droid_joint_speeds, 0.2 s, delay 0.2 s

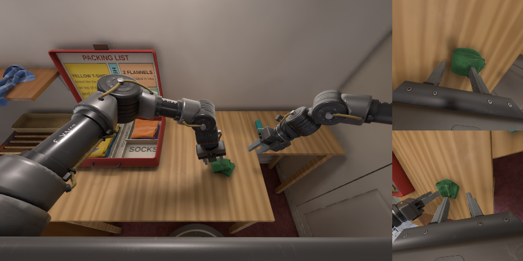R joints 88 54 -111 113 -46 5 -32, 461 -247 131, 2 47 -88, -3 -88 -47, 40. L joints 82 -5 -109 87 -60 -8 5, 446 -77 63, 1 -19 -98, 8 -98 19, 56. Torso joints 751. Base. Head 0 52. Camera 126 -1 690, 62 0 -79, 0 -100 0

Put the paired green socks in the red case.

[0.00, 0.00, 0.00, 0.01, 0.00, -0.01, 0.01, 0.63, -0.11, -0.06, -0.06, -0.18, 0.07, -0.01, -0.10, 0.49, 0.000, 0.000, 0.000, 0.00, 0.00, 0.00]
